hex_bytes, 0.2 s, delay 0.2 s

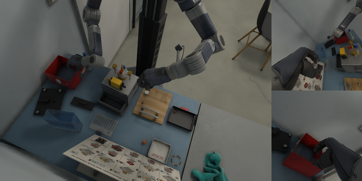R -354 928 657, -33 93 14, -86 -36 37, 25, tips 15 27 124, 24 67 126, 7 66 125, -10 40 66, -22 39 60. L 71 687 408, -26 97 -1, 96 26 4, 19, tips 15 -30 124, 23 -64 125, 6 -64 126, -10 -40 66, -21 -39 59. Base. Camera 1068, 3 88 48, 100 -4 0

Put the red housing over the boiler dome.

83579984F7FE80D7DABDF800800800800800800800800800800800800800800800800800800800800800CB8800800800800800800800800800800800800800800800800800800
